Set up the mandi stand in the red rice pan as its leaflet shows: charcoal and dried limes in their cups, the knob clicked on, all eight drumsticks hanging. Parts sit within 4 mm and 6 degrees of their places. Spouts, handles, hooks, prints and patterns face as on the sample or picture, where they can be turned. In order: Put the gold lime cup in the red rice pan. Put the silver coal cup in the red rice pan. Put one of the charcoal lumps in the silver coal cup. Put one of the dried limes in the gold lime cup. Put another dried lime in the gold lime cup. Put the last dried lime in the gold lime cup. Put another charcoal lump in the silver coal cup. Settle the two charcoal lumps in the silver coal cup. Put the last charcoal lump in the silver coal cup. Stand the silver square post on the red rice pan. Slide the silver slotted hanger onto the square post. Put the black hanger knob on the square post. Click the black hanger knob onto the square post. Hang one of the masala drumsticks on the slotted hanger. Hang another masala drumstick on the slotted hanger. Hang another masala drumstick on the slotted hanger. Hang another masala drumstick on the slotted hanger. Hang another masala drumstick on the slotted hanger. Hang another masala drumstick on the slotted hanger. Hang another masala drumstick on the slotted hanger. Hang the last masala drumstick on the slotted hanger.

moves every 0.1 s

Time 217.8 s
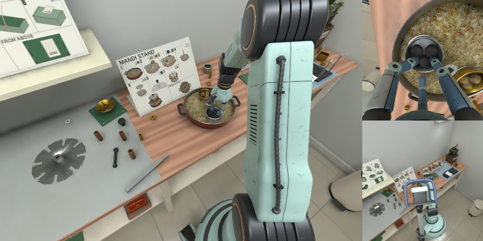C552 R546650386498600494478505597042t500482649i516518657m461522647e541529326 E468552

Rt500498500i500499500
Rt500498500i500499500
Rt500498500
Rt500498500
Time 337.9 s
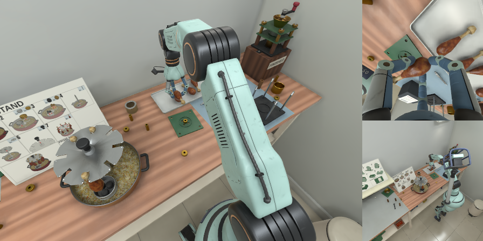C552 R496637402509598481564509576035t500474646i519511646m476514646e516548336 E468552

R487494450486508496500
R487496450486508496500
R488497450486507497500
R489498450487507497500
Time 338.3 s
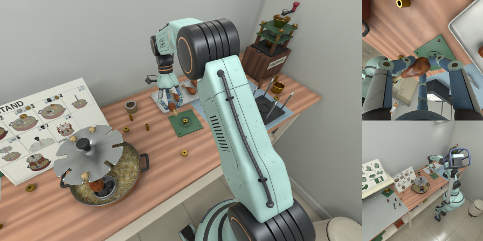C552 R490635380511592461573519566035t500474646i519511646m476514646e514542331 E468552

R490498449487508496500
R490499448487508496500
R492501449487508497500
R493502449487508497500
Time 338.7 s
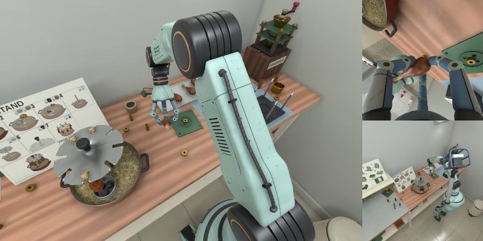C552 R486635357509582444581527553035t500474646i519511646m476514646e512537326 E468552

R494502449487508497500
R495502448487508497500
R495503449488508497500
R495503448487509497500
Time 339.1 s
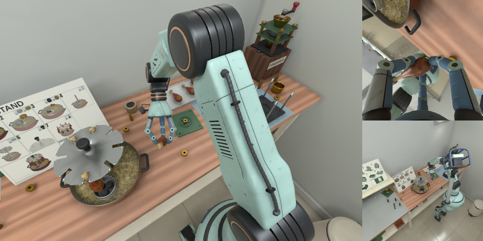C552 R483635337506572431587531539035t500474646i519511646m476514646e511534321 E468552

R495503450487509498500i485492493m517491492
R495504449486509498500
R494504450486510498500
R492503452486510499500
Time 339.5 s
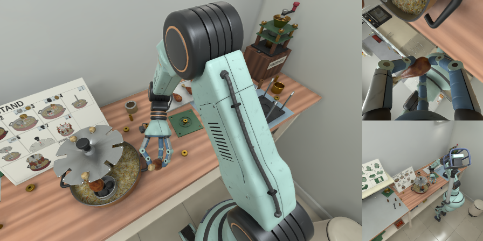C552 R480637312496555416592534518035t500475646i519511646m476514646e509533319 E468552

R490502456485510501500
R486501465484510503500
R482500475484510504500
R480498488486509505500
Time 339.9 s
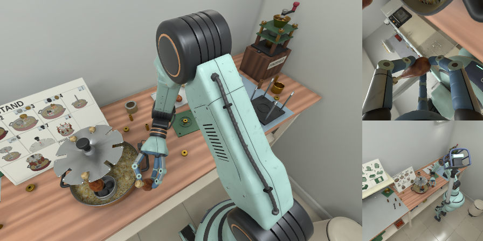C552 R473636296482534408592539496035t500475646i519511646m476515646e505537322 E468552

R478497498488507507500
R478497505490505507500
R478497508491504506500
R479498509493503505500
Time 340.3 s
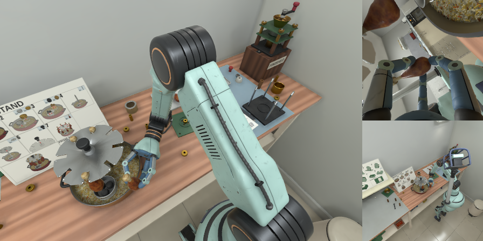C552 R463634297472517405587546482035t500475646i519511646m476515646e501545326 E468552

R482499508495503504500
R487500506497502503500
R491501503
R495501501
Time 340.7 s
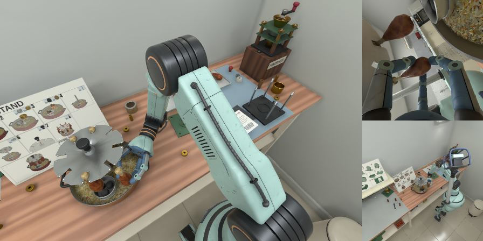C552 R457634300469511405584549478035t500475646i519511646m476515646e498549328 E468552

hold
hold
hold
hold
R496500503
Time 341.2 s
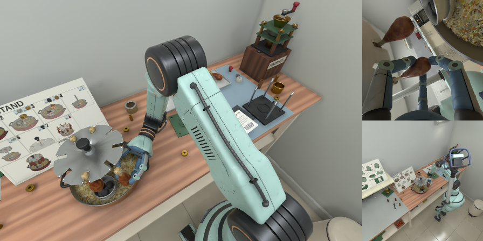C552 R457634300469511406584549478035t500475646i519511646m476515646e498550328 E468552

R492499506
R490499507i484493493m517490493
R489500507
R488500507
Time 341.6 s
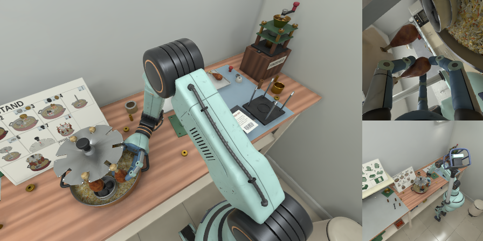C552 R453634302469511405584549478035t500475646i519511646m476515646e497551328 E468552

R488500507
R490501506
R492502505
R493503504
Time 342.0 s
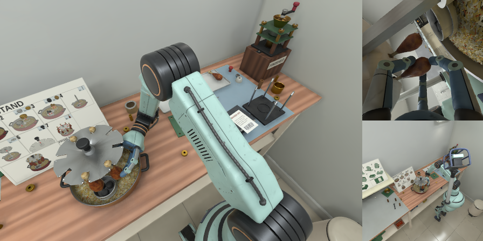C552 R448634305469511405584549478035t500475646i519511646m476515646e495554328 E468552

R495504503
R497505502
R499504500
R500503500
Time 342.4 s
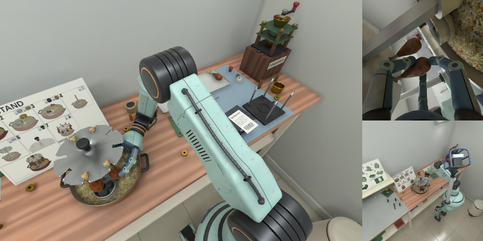C552 R447636306469511405584549478035t500475646i519511646m476515646e494556329 E468552

R500501500
hold
hold
hold
hold
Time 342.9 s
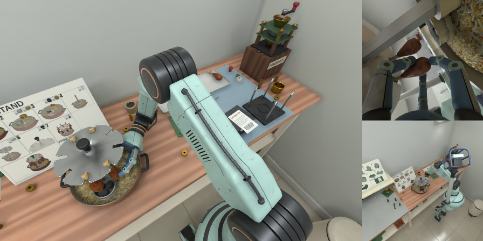C552 R447637306469511406584549478035t500475646i519511646m476515646e494556329 E468552

hold
Rt500506498i492496497m509495497
Rt500499500i499500500m501500500
Rt500498500i502501500m498501500
Rt500496500i503502500m497502500
Rt500493500i509505500m494503500
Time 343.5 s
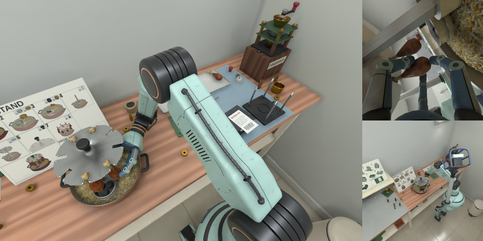C552 R447637306469511406584549478040t500472646i521513646m474516647e494556329 E468552

Rt500493500i509505500m494503500
Rt500496500m498500500
Ri503501500
hold
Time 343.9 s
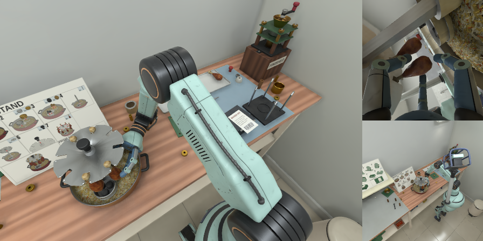C552 R447637306469511406584549478054t500466646i530517646m470518647e494556329 E468552

Rt500500501
hold
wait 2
R502498506t500495500i504502500m496502500
R505496514
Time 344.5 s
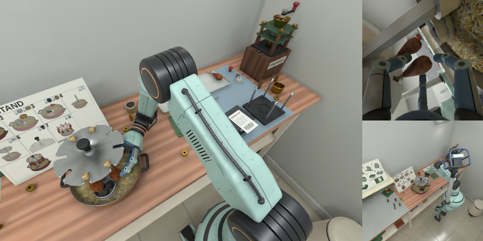C552 R447636307469511406584549478054t500465647i530517646m470518647e494556329 E468552

R507491522
R508487527
R509489531501501497500
R510496533502502492500
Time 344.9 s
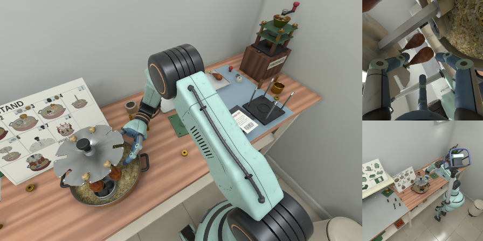C552 R451632319469512406585548478062t500461647i534519646m466519647e499556332 E468552

R512504539504502488500
R513512544506501486500
R510516543509497487500
R505517538512492491500
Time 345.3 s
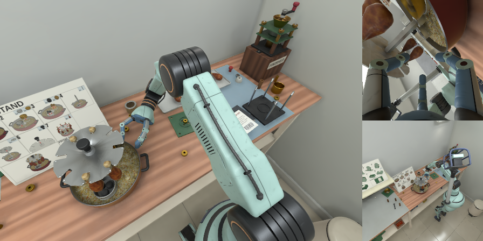C552 R456636337472527408593532482062t500461647i534519646m466519647e503561338 E468552

R500513524511488498500
R496509513510486503500
R495506506509484506500
R494504503508484507500
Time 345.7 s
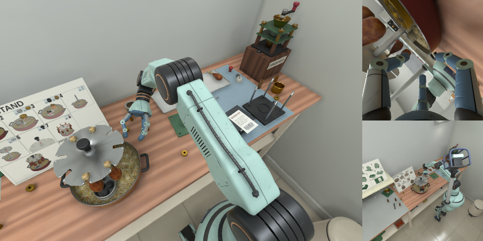C552 R456641345490541409593535506062t500461647i534519646m466519647e499568338 E468552

R495503503508485507500
R495502503508485508500
R496502504508485508500
R497501506508485508500
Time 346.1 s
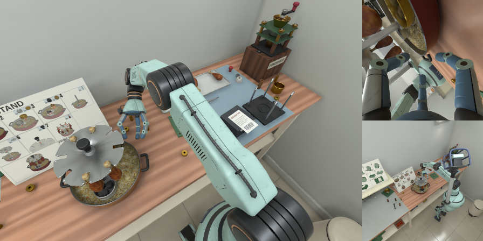C552 R454642347506552415584543532062t500461647i534519646m466519647e494570336 E468552

R499501508508486509500
R501501510508486509500
R503500515509486509500
R505500519510486508500
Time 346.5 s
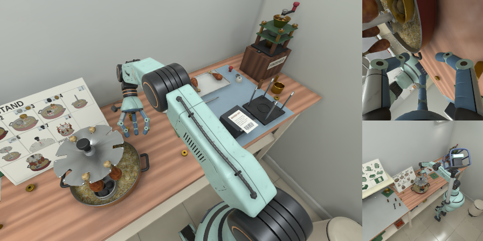C552 R455643352516564424569548555062t500461647i534519646m466519647e492569334 E468552

R508500523511486508500
R510500527511487508500
R513500533511487508500
R516500537511487507500
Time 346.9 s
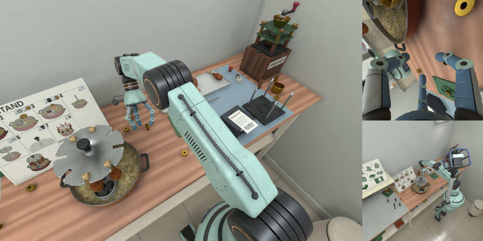C552 R460643365521577440550544575062t500461647i534519646m466519647e493567335 E468552

R520500541511486506500
R522500543510485506500
R524500544509485505500
R526500545509485504500
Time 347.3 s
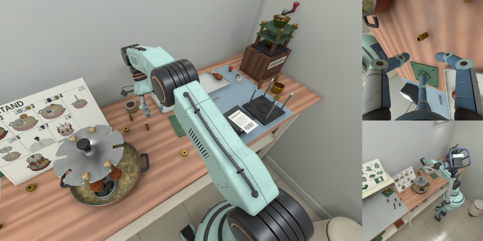C552 R470643384525587458527536589062t500461647i534519646m466519647e498569338 E468552

R528499544509484503500
R530499542508482502500
R530499539506482502500
R530500536505482501500
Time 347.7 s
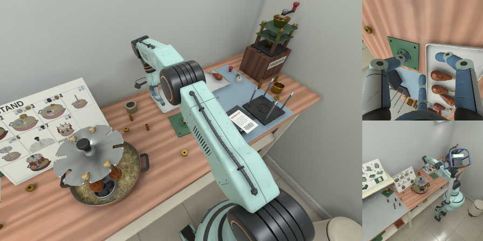C552 R483643403530592474502526596062t500461647i534519646m466519647e503572342 E468552

R530499534504481500500
R529499531504481500500
R528500529503481500500
R529500528502481500500
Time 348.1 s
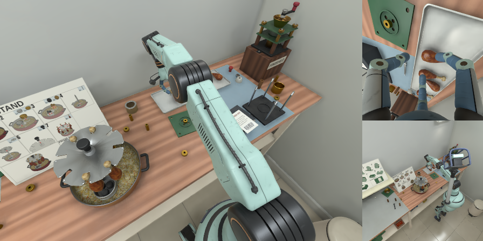C552 R496643417535593488474521594062t500461647i534519646m466519647e508573345 E468552

R527501525501483500500
R526501522501484500500
R523503518501485501500
R520503515501487501500
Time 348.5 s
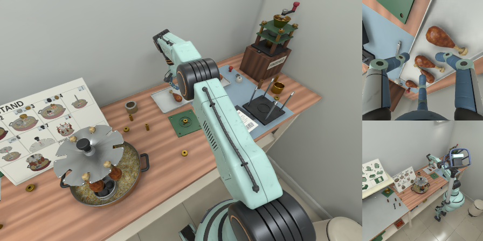C552 R507643426536593497454521586062t500461647i534519646m466519647e513572347 E468552

R516504512500490500500
R513505510500492500500
R510506506500495500500
R507505503500498500500
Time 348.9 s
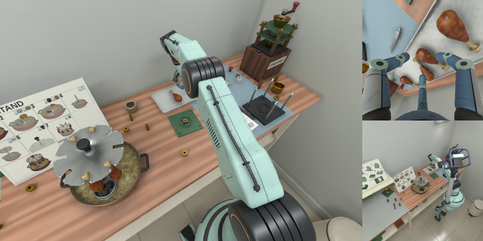C552 R514645431536593502441520578062t500461647i534519646m466519647e516572348 E468552

R503504501500499500500
hold
hold
hold
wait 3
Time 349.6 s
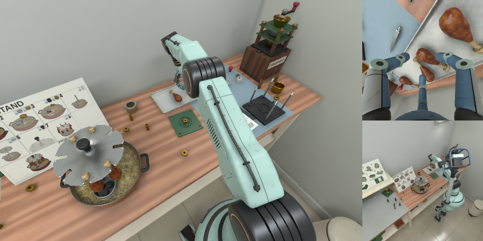C552 R515646432536593503441520578062t500461647i534519646m466519647e517572348 E468552

hold
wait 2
R503507501
R506514501500499501500
R507517501
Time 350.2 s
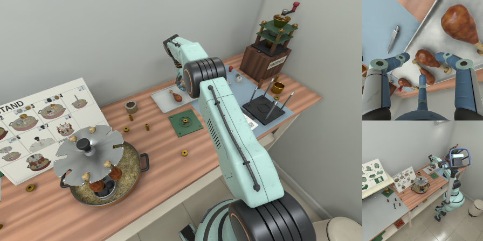C552 R516650432535594503440520577062t500461647i534519646m466519647e517573348 E468552

R507517500
R505515500
R504511500
R502506500
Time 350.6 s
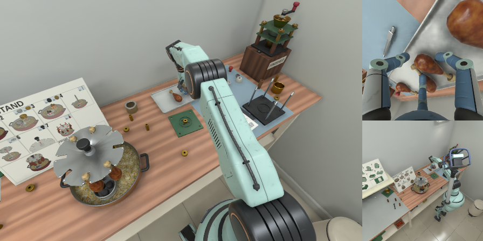C552 R518656432535594503440520577062t500461647i534519646m466519647e518575349 E468552

hold
hold
hold
Rt500506500i496498500m505497500
R501501500
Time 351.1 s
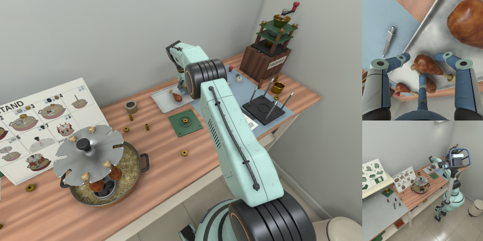C552 R518656432535594503440520577058t500464647i532518646m468518647e518575349 E468552

R501502500t500506500i496498500
R500502501t500506500i496498500m505497500
R499502501t500506500i496498500m505497500
R500502500t500506500i496498500
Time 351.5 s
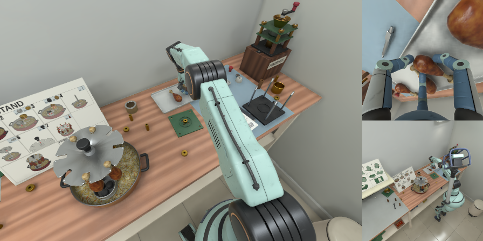C552 R518657432535594503440520577045t500471647i528516646m474515647e518576349 E468552

Rt500506500i496498500m505497500
Rt500501500i496498500m505497500
Ri500500501
Rt500505498i496498498m504498498
Rt500512496i489494496m510495495
